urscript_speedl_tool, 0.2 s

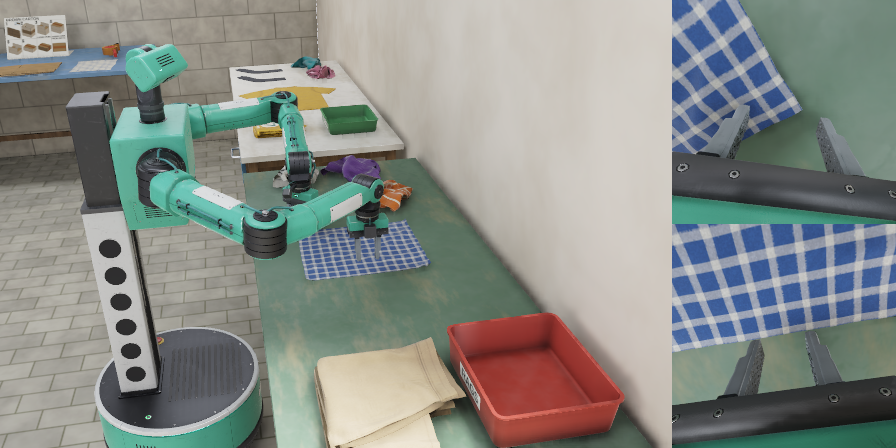R 65 910 1615, 0 100 -1, 99 0 16, 43. L -136 930 1876, 0 100 1, -84 0 54, 69. Base. Camera 968, -1 45 89, 100 3 0

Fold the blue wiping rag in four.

speedl(in_tool([0.000, 0.000, 0.000, 0.00, 0.00, 0.00]), a=5) # right
rq_move(156) # right
speedl(in_tool([-0.042, -0.049, -0.059, -0.02, -0.02, -0.56]), a=5) # left
rq_move(116) # left
set_base([0.000, 0.000, 0.00])
